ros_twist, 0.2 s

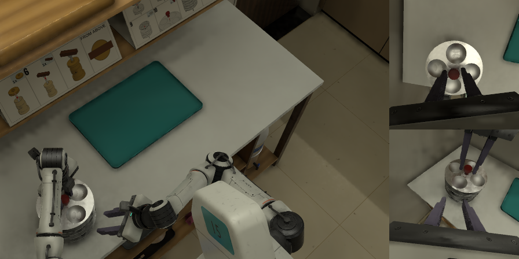R 448 85 944, 56 35 -75, 53 -85 0, 46. L 595 131 936, 0 0 -100, 33 -94 0, 40. Base. Camera -70 395 2466, 33 -41 -85, -68 -73 10

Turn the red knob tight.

right_twist: {linear: {x: 0.000, y: 0.000, z: 0.000}, angular: {x: 0.00, y: 0.00, z: 0.00}}
right_gripper: {position: 0.046}
left_twist: {linear: {x: -0.003, y: 0.002, z: -0.001}, angular: {x: 0.00, y: 0.00, z: 2.02}}
left_gripper: {position: 0.040}
cmd_vel: {linear: {x: 0.000, y: 0.000}, angular: {z: 0.00}}
